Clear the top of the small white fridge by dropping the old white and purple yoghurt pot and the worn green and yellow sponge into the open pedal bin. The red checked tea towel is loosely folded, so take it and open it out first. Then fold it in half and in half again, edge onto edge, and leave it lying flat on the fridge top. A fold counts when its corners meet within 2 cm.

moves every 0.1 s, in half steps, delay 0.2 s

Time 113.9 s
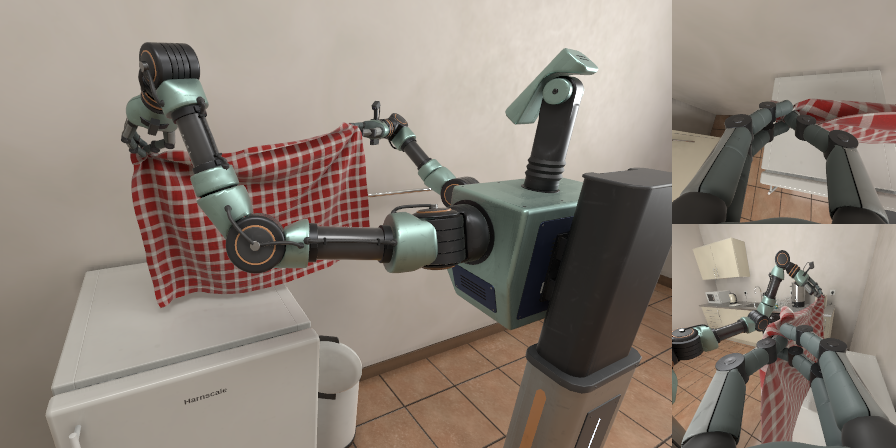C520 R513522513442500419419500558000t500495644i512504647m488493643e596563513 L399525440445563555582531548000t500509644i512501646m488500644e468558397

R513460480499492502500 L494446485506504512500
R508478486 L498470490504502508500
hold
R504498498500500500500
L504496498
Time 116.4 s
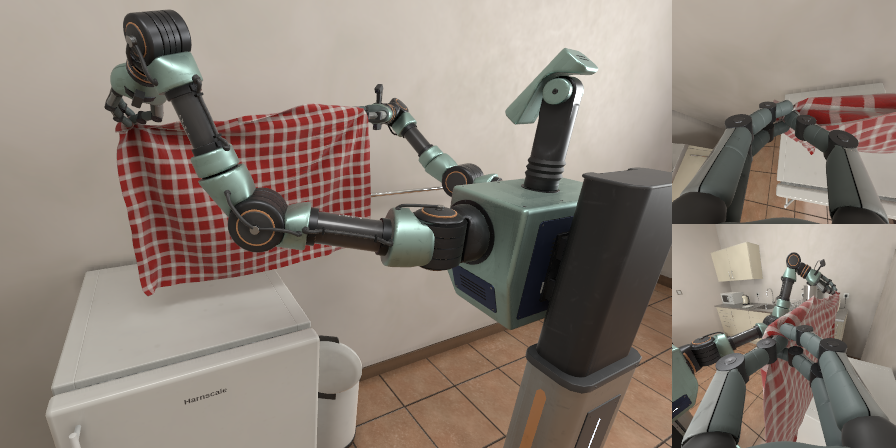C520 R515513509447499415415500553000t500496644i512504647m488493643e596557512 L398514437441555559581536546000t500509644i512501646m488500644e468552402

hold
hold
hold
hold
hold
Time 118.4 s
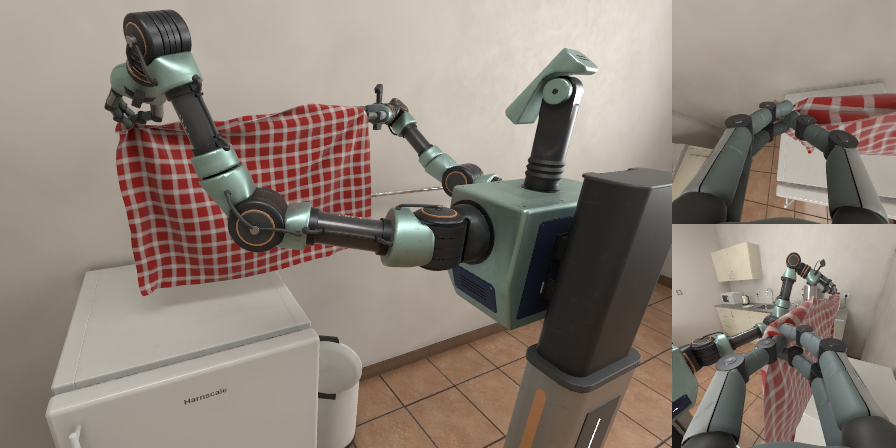C520 R515513509447499415415500553000t500496644i512504647m488493643e596557512 L398514437441555559581536546000t500509644i512501646m488500644e468552402

hold
hold
hold
hold
hold
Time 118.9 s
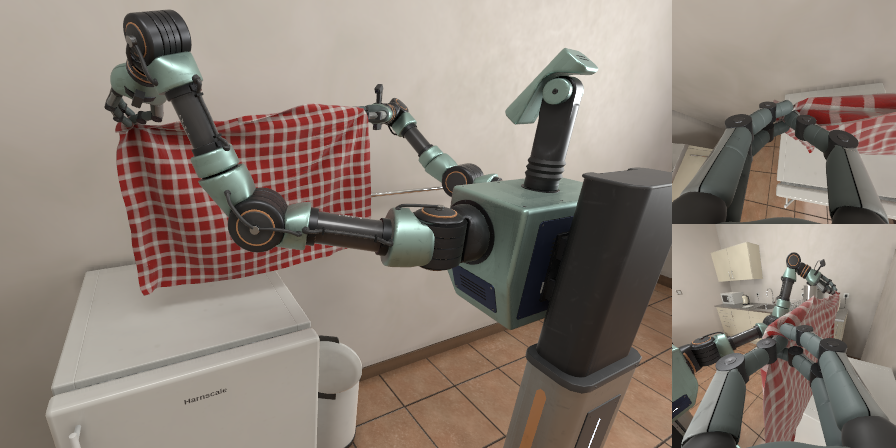C520 R515513509447499415415500553000t500496644i512504647m488493643e596557512 L398514437441555559581536546000t500509644i512501646m488500644e468552402

hold
hold
hold
R504498498510500513500
R504498498517500527500
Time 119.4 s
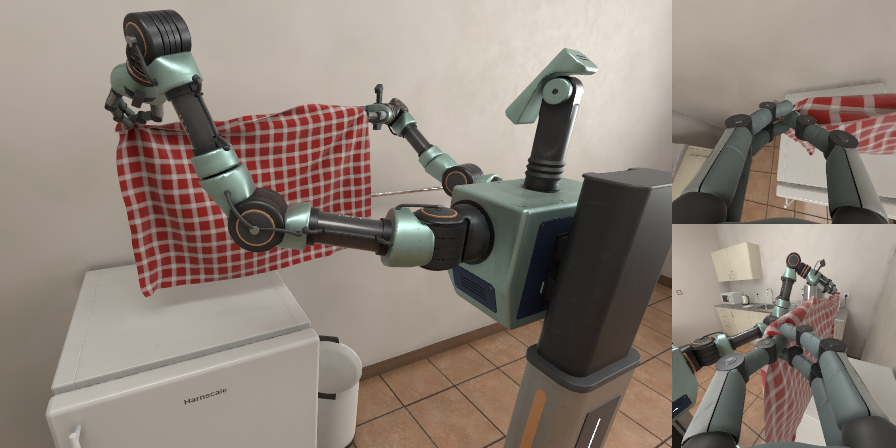C520 R515513509447499415415500553000t500496644i512504647m488493643e596557512 L398514437441555559581536546000t500509644i512501646m488500644e468552402

R506498499524500540500
R506498499529500547500
R507498498533500555500
R505498497536500560500
R504498498541500567500
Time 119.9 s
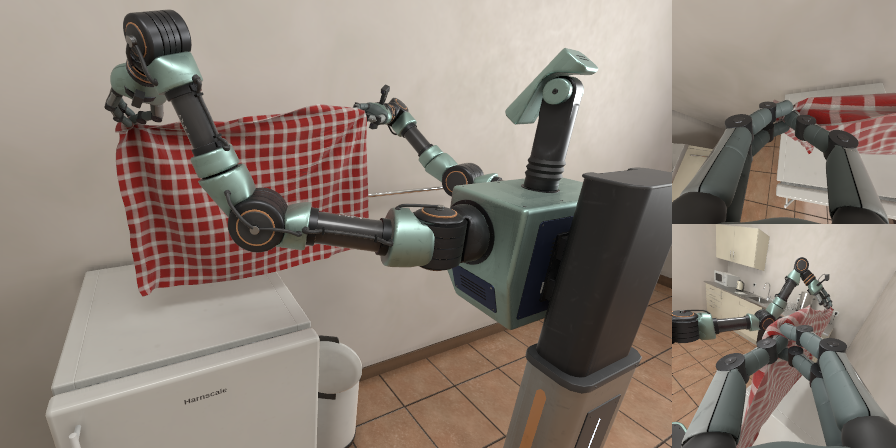C520 R515513509447500415423459549000t500496644i512504647m488493643e596556513 L398514437441555559581536546000t500509644i512501646m488500644e468552402

R504498498545500569500 L501498498
R507498498548500574500 L498498496
R507498498550500578500 L497498495
R506498499550500578500 L495496493
R504498498550500578500 L495496493
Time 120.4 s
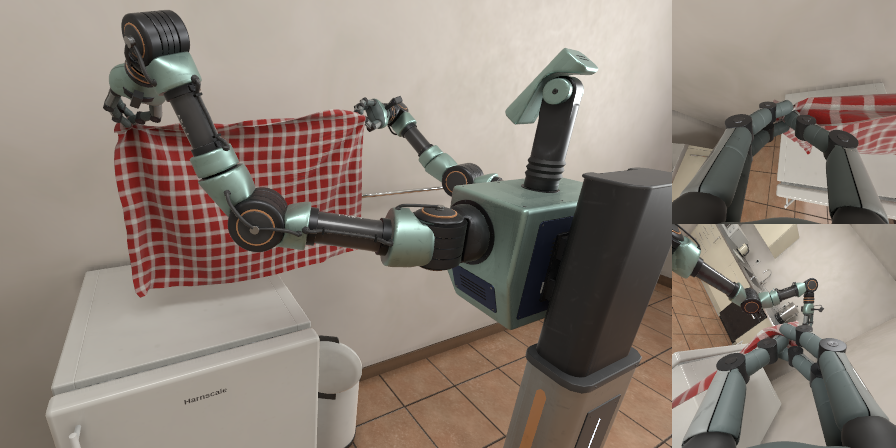C520 R515513509447500415468407520000t500497643i512503647m488493643e596556512 L397514436441555559581536546000t500509644i512501646m488500644e468552402

R504498498548500577500 L495496493
R506498499546500573500 L495496493
R506498499543500571500 L495498493
R507498498541500567500 L495498493
R505500497536500557500 L498496493
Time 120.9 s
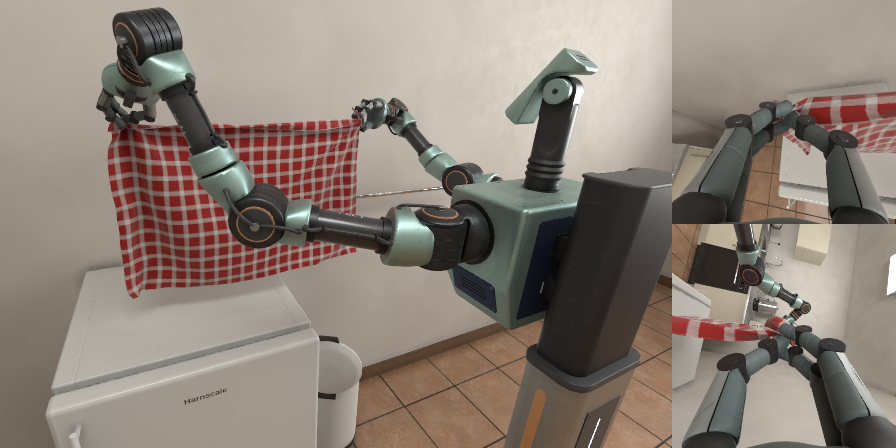C520 R515513509447500415534408479000t500497643i512503647m488493643e596556513 L394514435441555559581536546000t500509644i512501645m488500644e468550403

R504498498532500549500 L499496494
R506498499527500543500 L499498494
R506498499522500536500 L498498496
R506498499512500520500
Ri500474484
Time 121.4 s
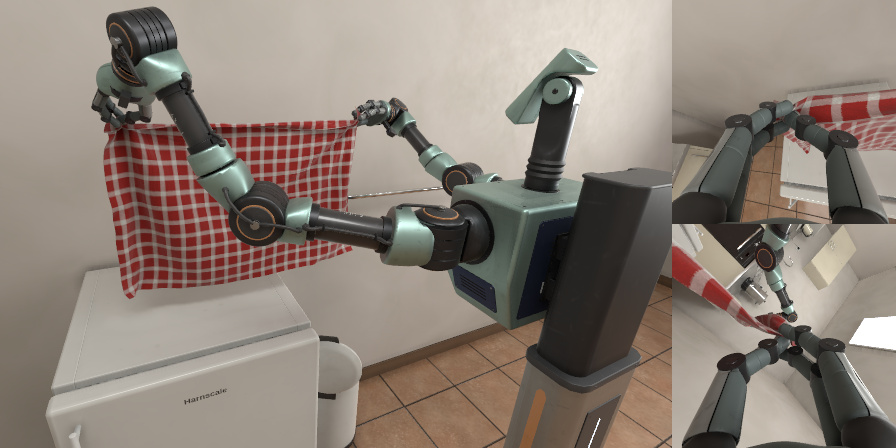C520 R515514509447500415568440458000t500498643i512502647m488493643e596556512 L393514434441555559581536546000t500509644i512501645m488500644e468549404

hold
hold
hold
hold
hold
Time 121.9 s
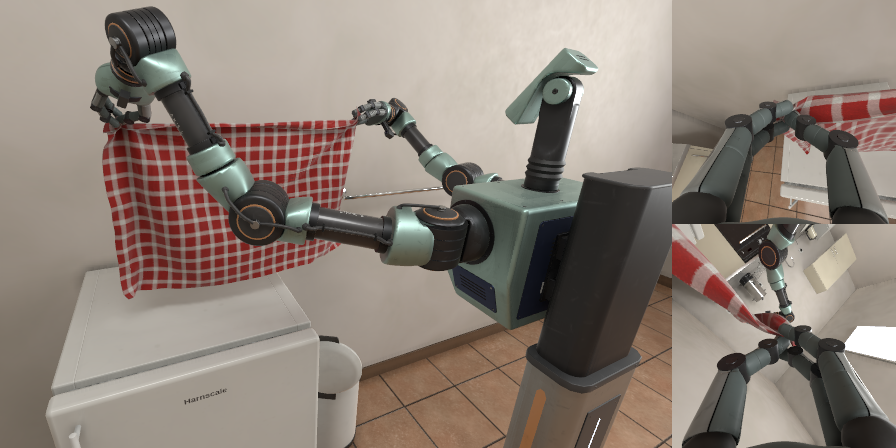C520 R515513509447500415570443457000t500498643i512502647m488493643e596556512 L393514434441555559581536546000t500509644i512501645m488500644e468549404

hold
hold
hold
hold
hold
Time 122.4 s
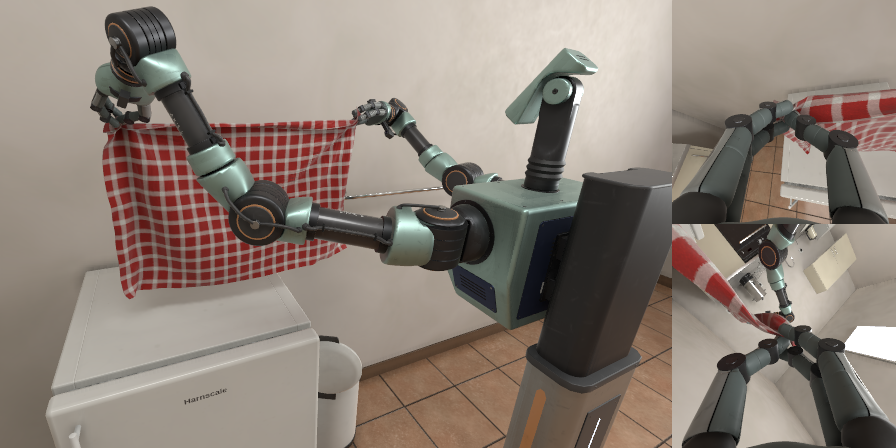C520 R515513509447500415570443457000t500498643i512502647m488493643e596556512 L393514434441555559581536546000t500509644i512501645m488500644e468549404

hold
hold
hold
hold
hold
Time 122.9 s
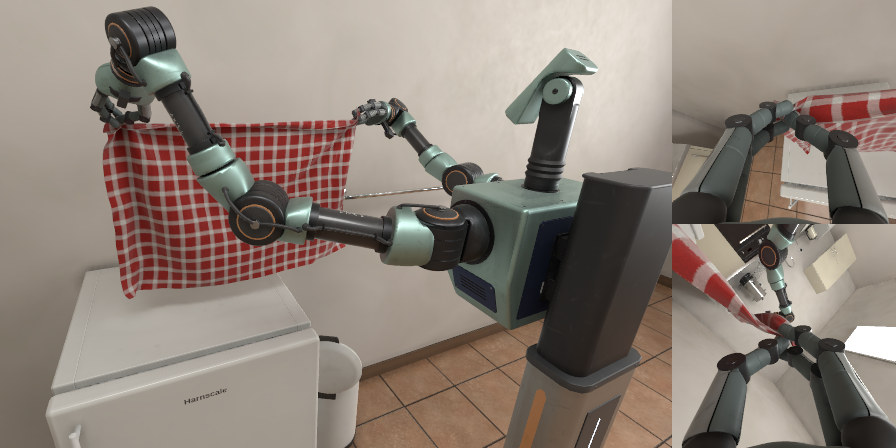C520 R515513509447500415570443457000t500498643i512502647m488493643e596556512 L393514434441555559581536546000t500509644i512501645m488500644e468549404

hold
hold
hold
hold
hold
hold
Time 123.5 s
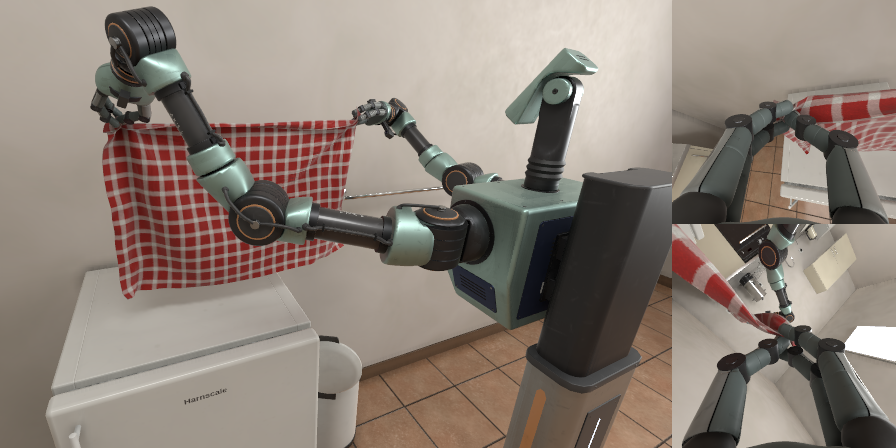C520 R515513509447500415570443457000t500498643i512502647m488493643e596556512 L393514434441555559581536546000t500509644i512501645m488500644e468549404

hold
hold
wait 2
R506522502502498494500 L506520502500498500500
R505544507505494491500 L511544509
R497558513507496488500 L508558519500496500500
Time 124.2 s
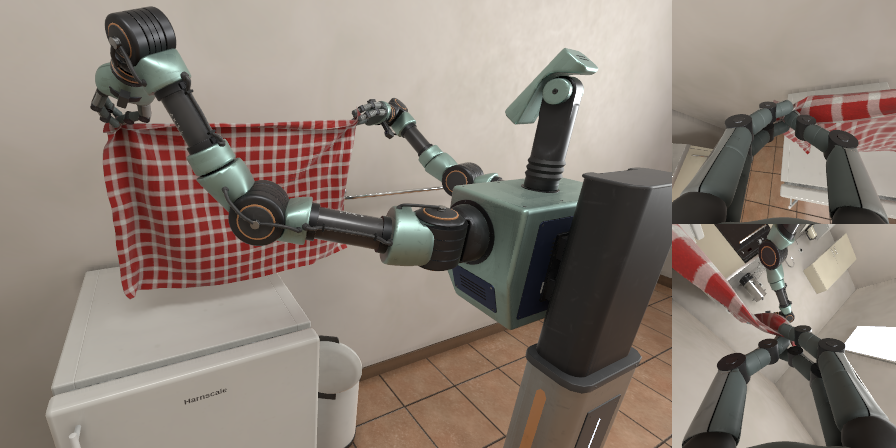C520 R515514509447500415570443457000t500498643i512502647m488493643e596556512 L393514434441555559581536546000t500509644i512501645m488500644e468551402

R491564524510506490500 L499564530501494496500
R487568533512516492500 L489568540502490494500
R482570545512520492500 L481570549503486493500
R478568547509522492500 L477568551503482493500
R474568548504524495500 L474568551505482491500
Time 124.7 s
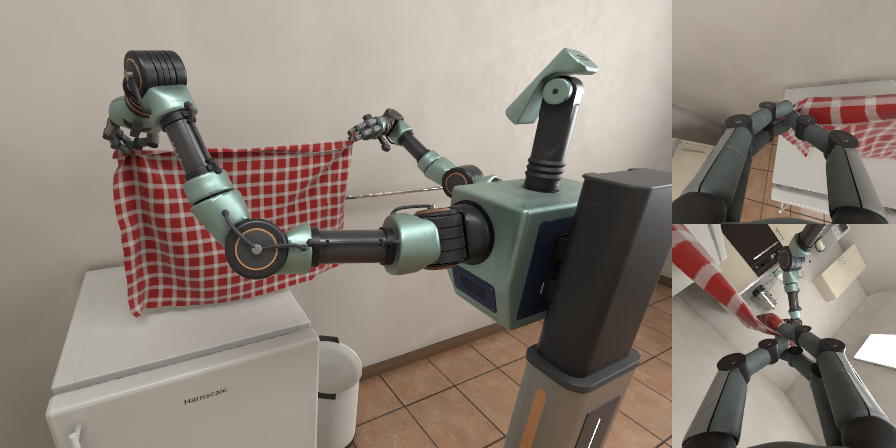C520 R512531515444511418562440449000t500498643i512502647m488493643e597560514 L391531441439557555578534552000t500509644i512501646m488500644e471560385

R474566548501528498500 L472568551508482493500
R474564548502530501500 L472566551515482497500
R476564550502530501500 L474564551522482502500
R476562550500528500500 L474562551523484503500
R474562551500530500500 L473562553523484503500
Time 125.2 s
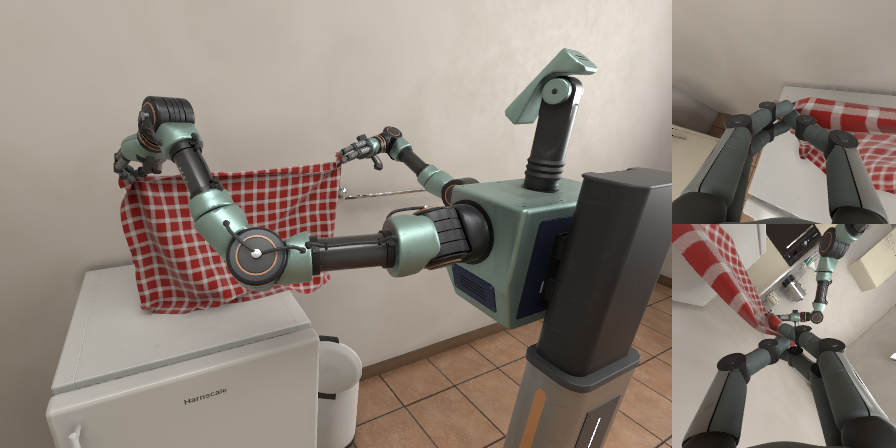C520 R503549529427515434547440435000t500498643i512502647m488493643e598571514 L383550456434556549571524567000t500509644i512501646m488501644e470567386

R473560553500530500500 L472562554520484501500
R472562554500528500500 L470562553516486500500
R473560553500528500500 L471558556513488500500
R473560553501530498500i500473483 L471560556508490499500
R473558550501530498500 L473560553506490499500
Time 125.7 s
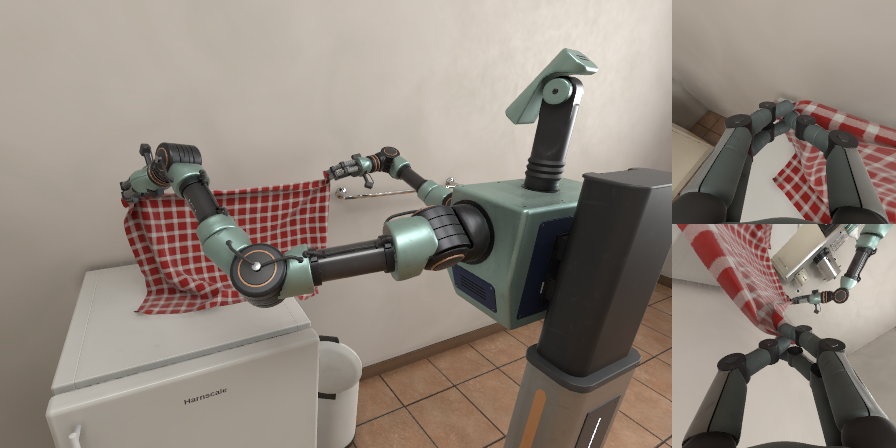C520 R495566544412515455529440425000t500498642i512503648m488493643e599577513 L375567470427547549560512579000t500509644i512501646m488501644e471579398

R477564541500526500500 L477564545506492499500
R487572528500518500500 L485574532
R503570503500506503500 L500570503497502500500
R523554468498490509500 L522554463487510500500
R539536439496478512500 L535528434479516501500
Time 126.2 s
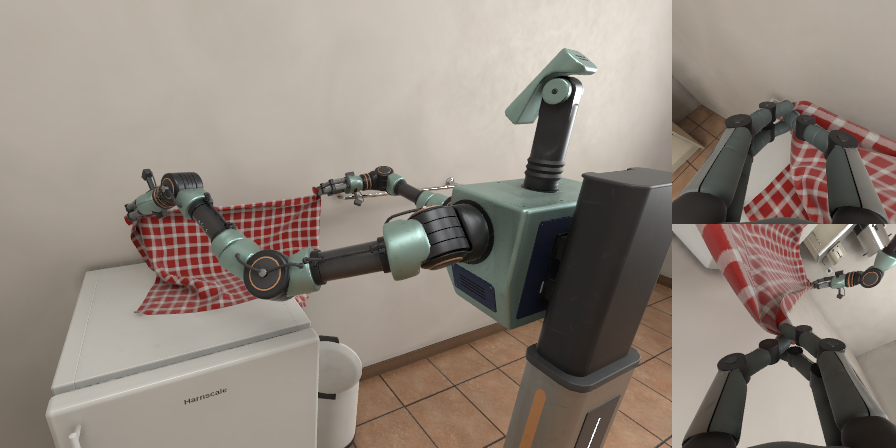C520 R488584555405515474512440421000t500499642i512503648m488493642e599581512 L368585482425546547556508583000t500509644i512501646m488501644e473588410

R546522427496472515500 L544516420476518498500
R542514431496470512500 L543510427477518497500
R535510446498470506500 L535508444481514498500
R525506466499476502500 L525504466486510499500
R513502484500486500500 L517500485
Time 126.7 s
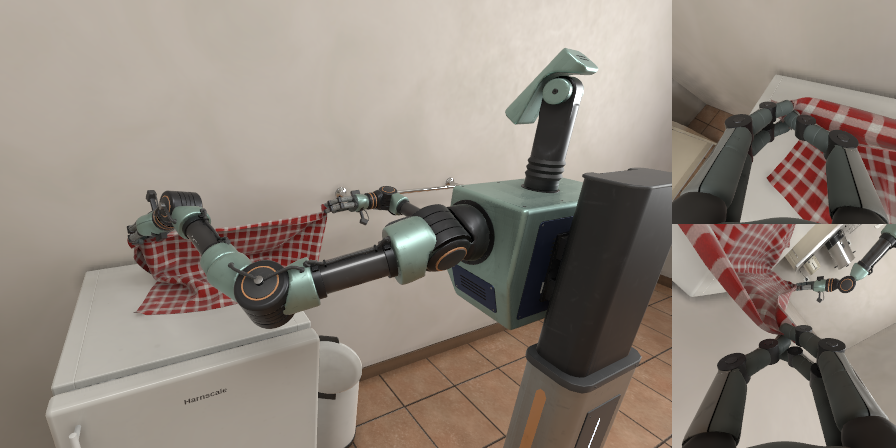C520 R497592540411505454534440428000t500499642i512503648m488492642e602594507 L376593466431555547566521572000t500509644i512501646m488501644e473577383

hold
hold
hold
R504496498
L504496495500502500500
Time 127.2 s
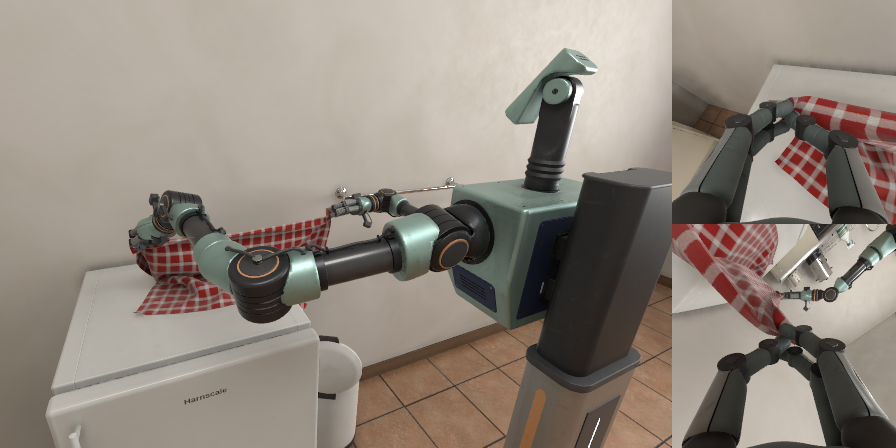C520 R499594537416505447540440431000t500498642i512503647m488492642e602592509 L378594464433558547568524569000t500509644i512501646m488501644e473571379

hold
hold
hold
L505496497
hold
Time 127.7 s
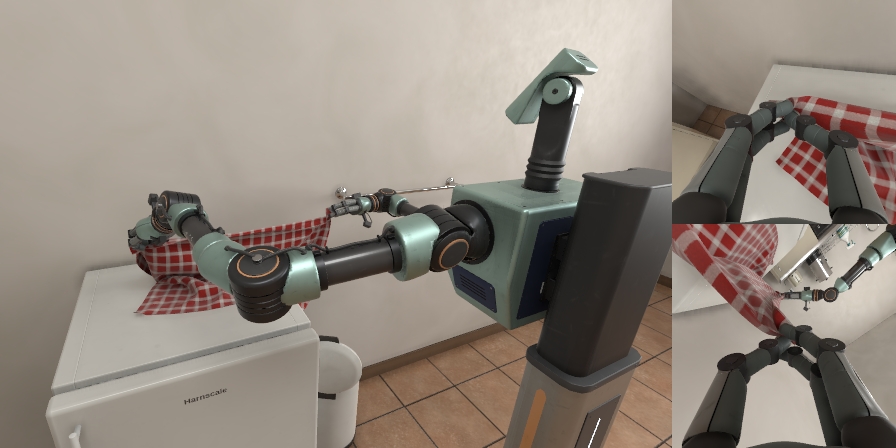C520 R499594537416505447540440431000t500498642i512503647m488492642e602592509 L378594463433558547569524568000t500509644i512501646m488501644e473571379

hold
R503470500504496495500 L501468498505494504500
R502440501508492491500 L498440496511488506500
R503414500509490489500 L498418493514484508500
R508414496507490488500 L499416489512486507500
R513408487506490492500 L504410483506494505500
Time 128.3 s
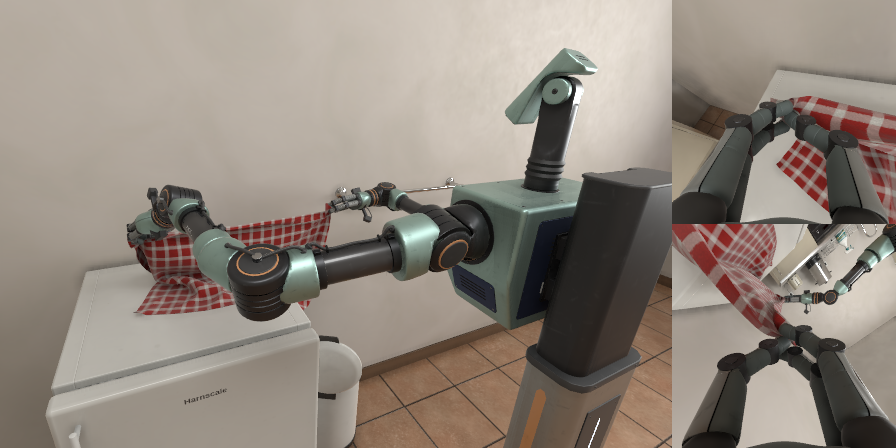C520 R498586537418510444540440430000t500498642i512503647m488492642e600584512 L377586463429554546565522573000t500509644i512501646m488501644e473568379

R516412480503490497500 L513414474497504500500
R523416472500490500500 L519414469491510498500e510418475
R526416467500490500500 L523414465490512500500e508428481
R528420466500490500500 L526418462490512500500e505470491
R526420467499490502500 L524420458490512497500e513458484
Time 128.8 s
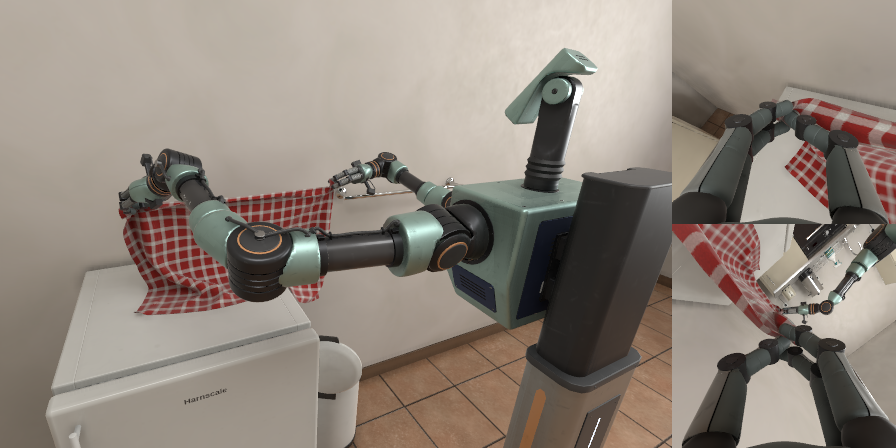C520 R501564533424516437543441432000t500498643i512503647m488492642e598575513 L379564459429553546564523573000t500509644i512501646m488501644e474554375

R525418466499490502500 L521420458490512497500e519420482
R526420464500490500500 L524422460490512497500
R530418463500486500500 L528418461493514499500
R530422463500482500500 L528420461494512501500
R527424460500480500500 L527422457499510504500
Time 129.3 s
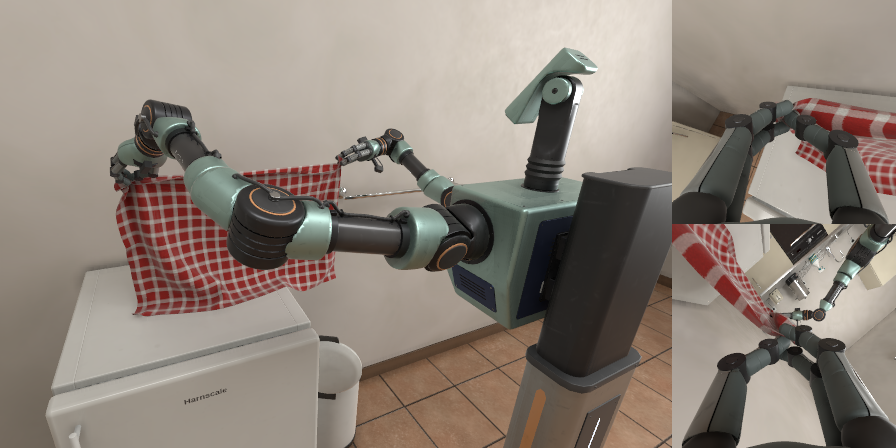C520 R506543524429516431549440436000t500498643i512503647m488492642e597569513 L384544449435558549572527564000t500509644i512501646m488501644e478538371

R528426458499480502500 L526426454502510507500
R528428458499480502500 L526430454504510508500
R527432460500480500500 L527434457502508507500
R525444469500484500500 L525444466503506505500
R522460476500490500500 L518458474502504504500
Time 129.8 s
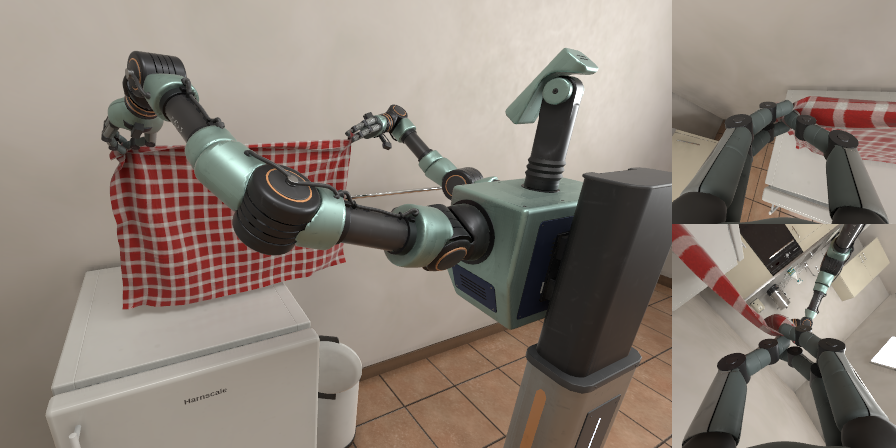C520 R513524513442515420559440446000t500498643i512502647m488492642e596554513 L391525439437555555576530557000t500509644i512502646m488501644e482535366

R513478487500494500500 L511478486500504503500
R507492495 L505490494
hold
hold
L504498498
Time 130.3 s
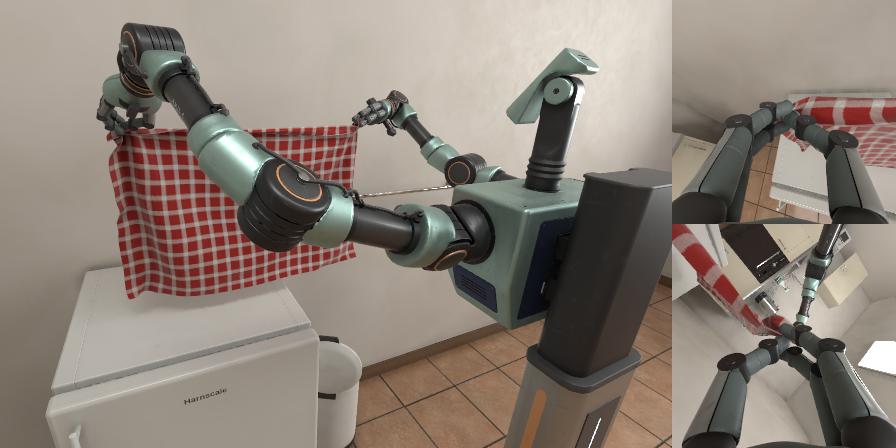C520 R515517509448516416563440450000t500498643i512502647m488492642e596549512 L394517434438553557577531555000t500509644i512502646m488501644e484533365

hold
hold
hold
R506498499
hold
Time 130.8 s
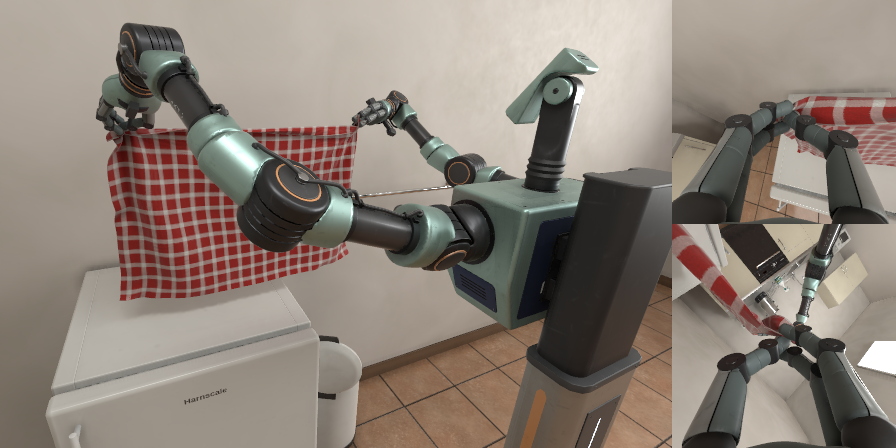C520 R515517509448516416563440450000t500498643i512502647m488492642e596549512 L394518434438553557577531555000t500509644i512502646m488501644e484533365

hold
hold
hold
hold
hold
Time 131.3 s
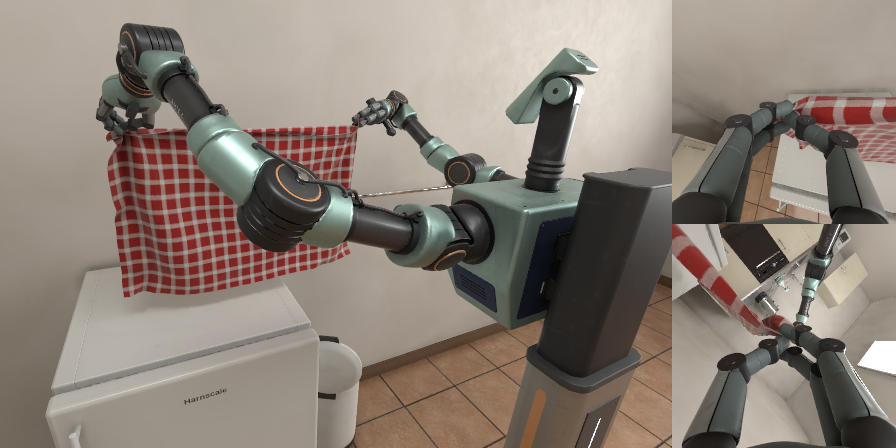C520 R515517509448516416563440450000t500498643i512502647m488492642e596549512 L393518434438553557577531555000t500509644i512502646m488501644e484533365

hold
hold
hold
hold
hold
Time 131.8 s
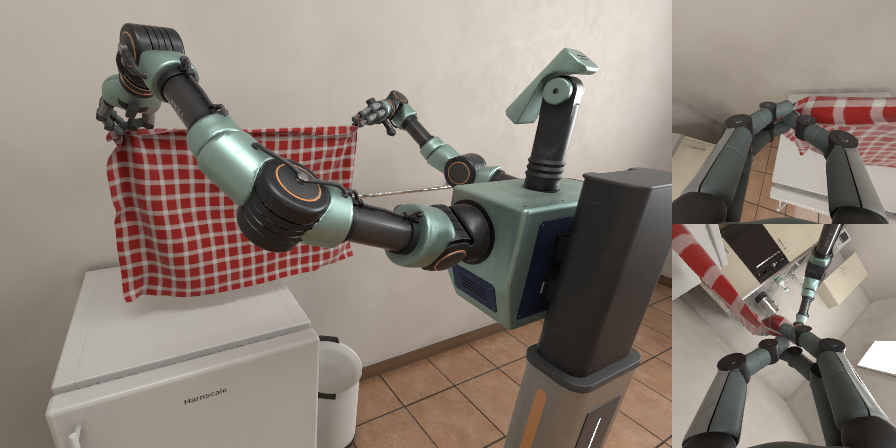C520 R515517509448516416563440450000t500498643i512502647m488492642e596549512 L393518434438553557577531555000t500509644i512502646m488501644e484533365

hold
hold
hold
hold
hold
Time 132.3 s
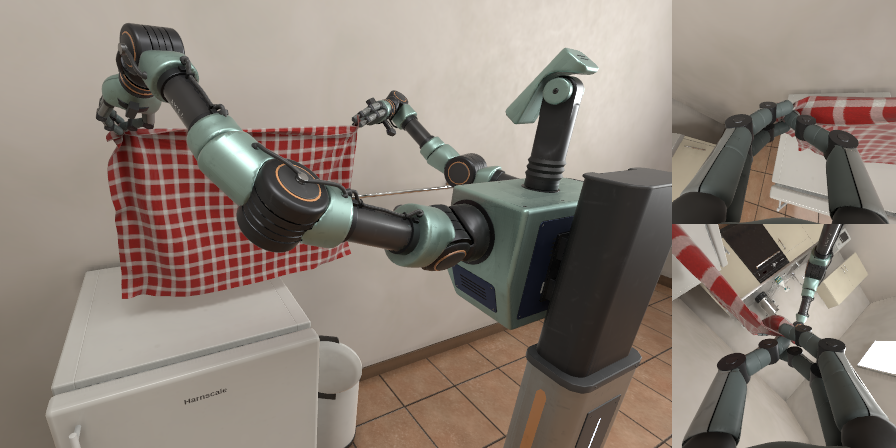C520 R515517509448516416563440450000t500498643i512502647m488492642e596549512 L393518434438553557577531555000t500509644i512502646m488501644e484533365

hold
hold
hold
hold
hold
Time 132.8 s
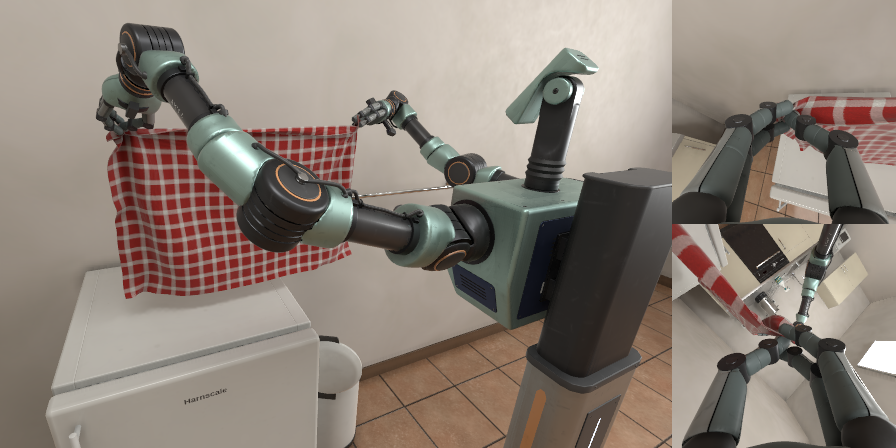C520 R515517509448516416563440450000t500498643i512502647m488492642e596549512 L393518434438553557577531555000t500509644i512502646m488501644e484533365

hold
hold
hold
hold
hold
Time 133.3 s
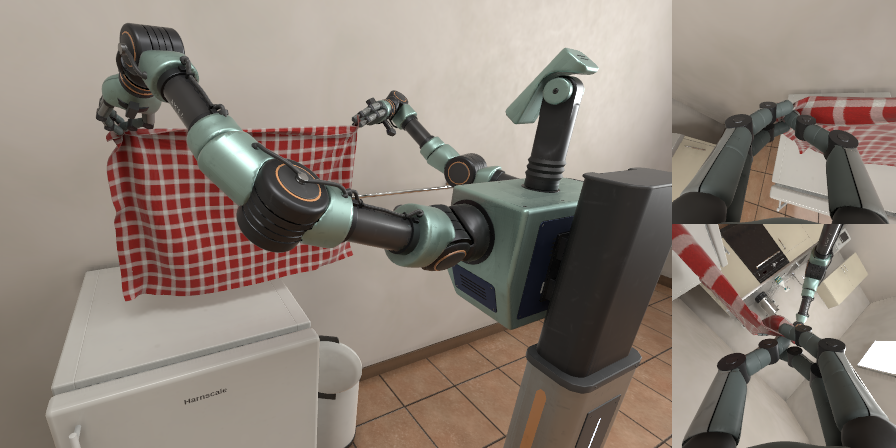C520 R515517509448516416563440450000t500498643i512502647m488492642e596549512 L393518434438553557577531555000t500509644i512502646m488501644e484533365

hold
hold
hold
hold
hold
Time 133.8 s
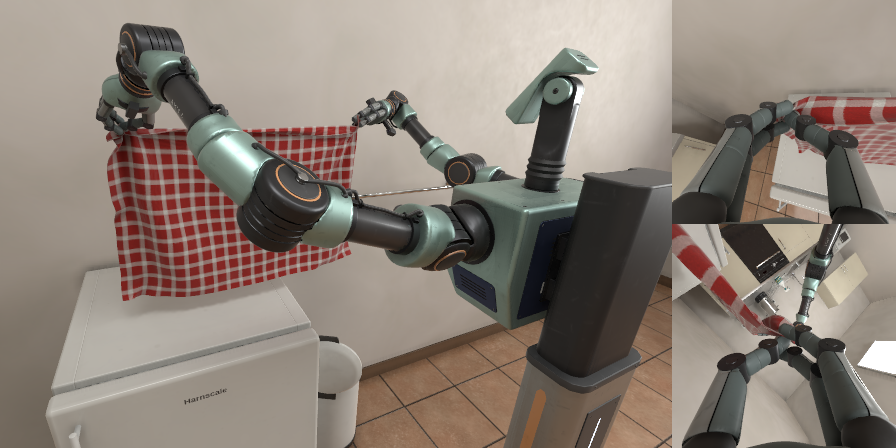C520 R515517509448516416563440450000t500498643i512502647m488492642e596549512 L393518434438553557577531555000t500509644i512502646m488501644e484533365

hold
hold
hold
hold
hold
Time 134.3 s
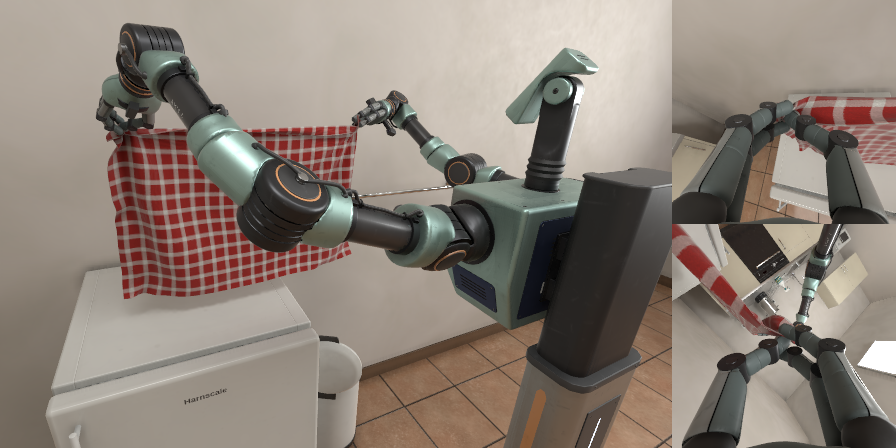C520 R515517509448516416563440450000t500498643i512502647m488492642e596549512 L393518434438553557577531555000t500509644i512502646m488501644e484533365

hold
hold
hold
hold
hold
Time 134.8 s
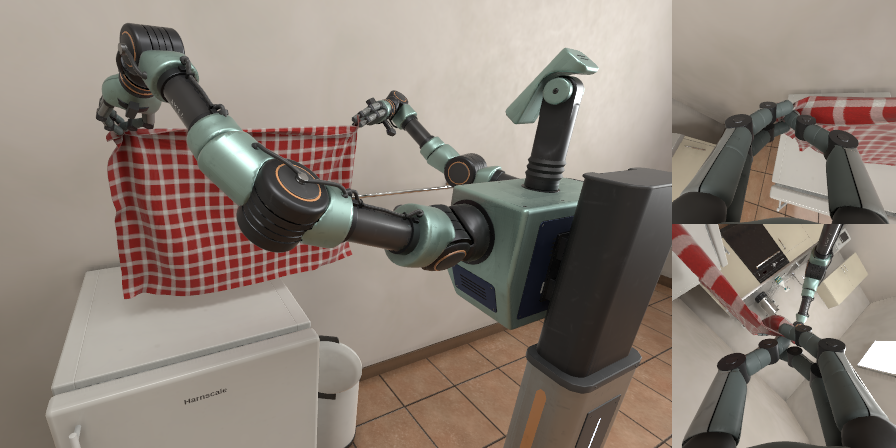C520 R515517509448516416563440450000t500498643i512502647m488492642e596549512 L393518434438553557577531555000t500509644i512502646m488501644e484533365

hold
hold
hold
hold
hold
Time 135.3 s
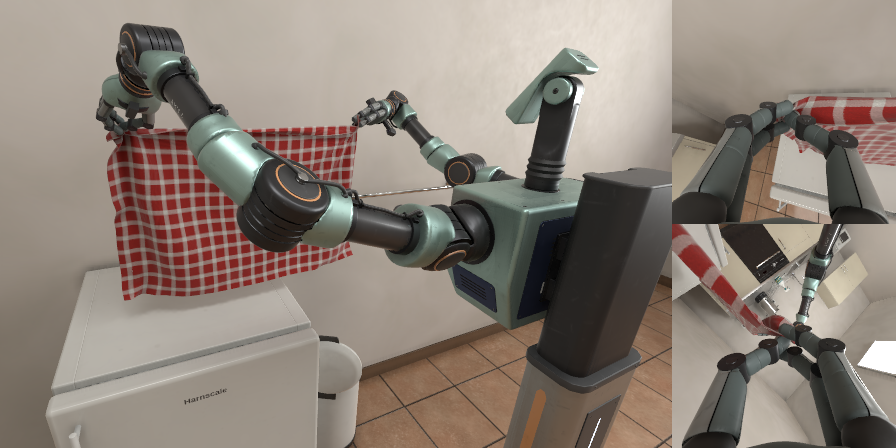C520 R515517509448516416563440450000t500498643i512502647m488492642e596549512 L393518434438553557577531555000t500509644i512502646m488501644e484533365

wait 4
R502526507500496500500 L499526507503494490500
R497556516 L493554515505488478500
R486574530500506500500 L482572532503486471500
R480570541502520501500 L476570542498486473500
R481564543502524501500 L477562545494488475500
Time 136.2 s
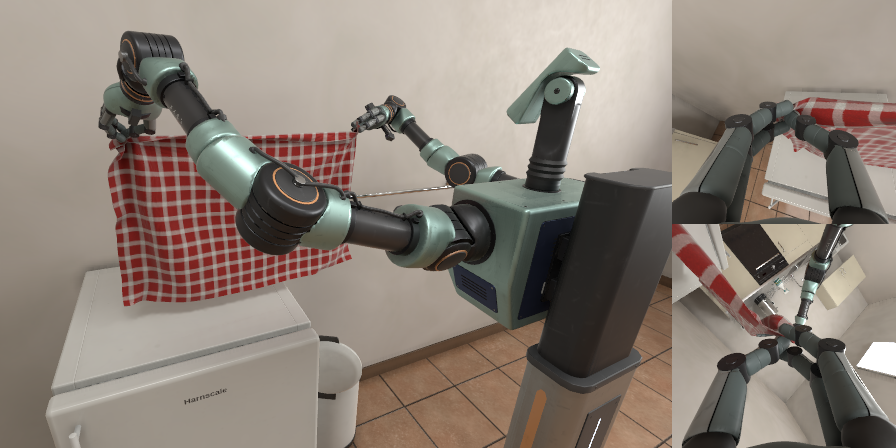C520 R514525511449515415563440451000t500498643i512502647m488492642e596553513 L392525437441558556577522560000t500509644i512501646m488501644e482533367

R483560543500526500500 L478556544493492477500
R481558543500526500500 L477552545495494483500
R475564547500528500500 L474560548495494493500
R471566549500528500500 L472566551496494502500
R472564551500528500500 L470566553499494507500
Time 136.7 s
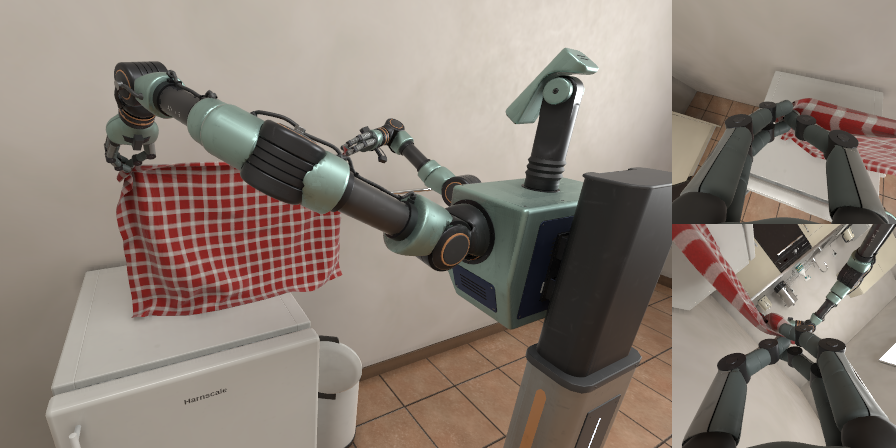C520 R507542524432515429551440438000t500498643i512503647m488492642e597569513 L385543449449572548575509566000t500509644i512501646m488501644e481520384

R473562553502530501500 L472562554504494511500
R475562554502530501500 L472562554503494512500
R473564556500530500500 L472564557503492512500
R472562557500530500500 L472562557504490514500
R472562557501530498500 L472562557506490515500
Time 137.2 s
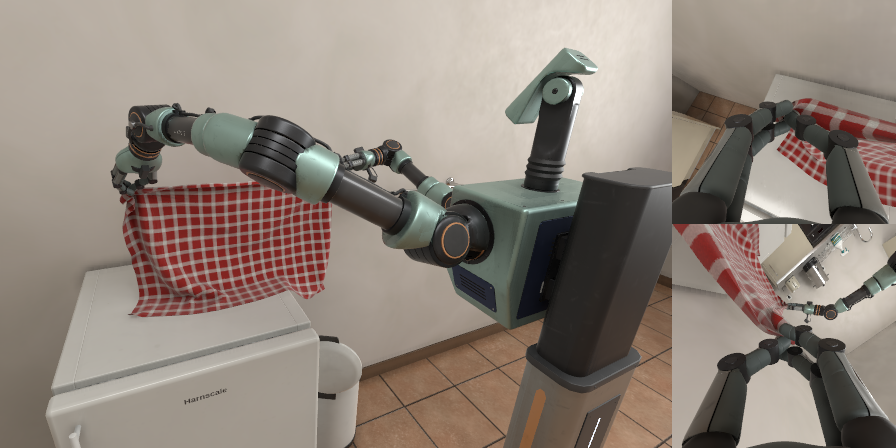C520 R498560538416515448534441427000t500499642i512503648m488492642e599578513 L376560463442568544570515570000t500509644i512501646m488501644e477522396

R471562556501530498500 L471562556506492515500
R474562551500528500500 L473564550506492512500
R479568545500524500500 L478568544504494508500
R495568519500512503500t500524483 L493566518500498503500
R514564486498496509500 L513560480499504494500
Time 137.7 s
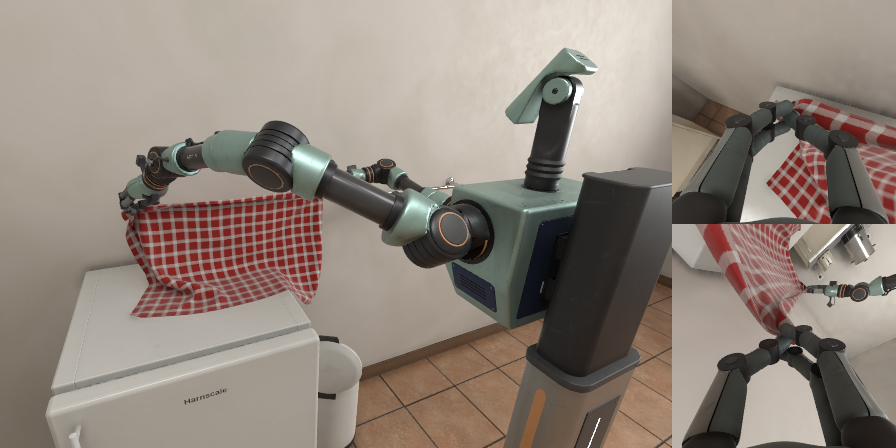C520 R489577553406515470515440421000t500499642i512503648m488492642e599579512 L367578478431559542563519576000t500509644i512501646m488501644e475528415

R532546454497484513500 L531542445497510488500
R544528433496476515500 L542524426495512483500
R541516433497472510500 L541510430495512483500
R535512446498470506500 L535508444496510486500
R522504469499478502500 L525506466496506492500
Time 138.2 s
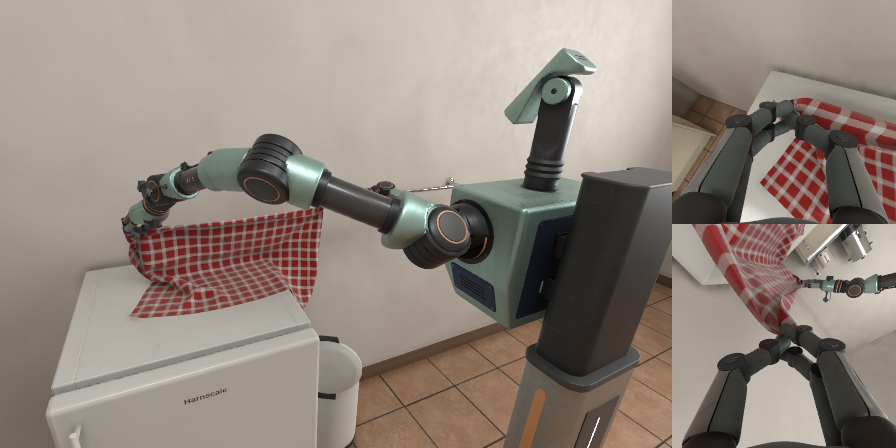C520 R494591545408507461527440425000t500499642i512503648m488492642e601593508 L371591470439566544568515571000t500509644i512501646m488501644e473532401

R513500487500488500500 L514500486498504496500
hold
L505494497500500500500
hold
hold
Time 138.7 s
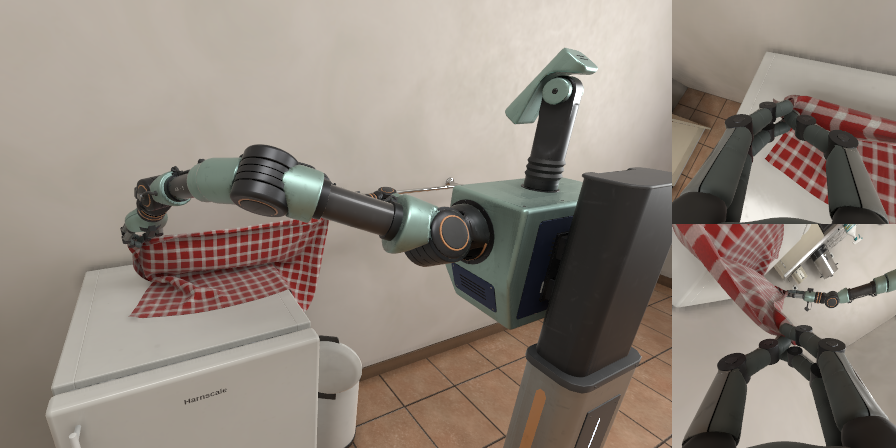C520 R497592539414505450538440429000t500499642i512503648m488492642e602591509 L375593464445570546572513568000t500509644i512501646m488501644e473533395

hold
hold
hold
hold
hold
